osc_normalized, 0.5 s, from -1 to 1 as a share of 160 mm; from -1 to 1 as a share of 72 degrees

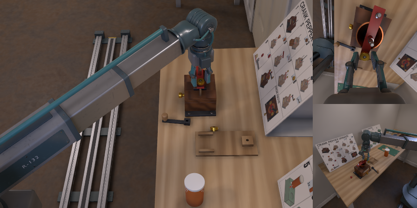R 548 -606 151, 0 0 -100, 31 -95 0, 34. Camera -441 -549 1096, 68 7 -73, 3 -100 -7

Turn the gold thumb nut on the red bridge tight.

[0.000, 0.000, 0.000, -0.001, 0.000, 0.820, 0.28]
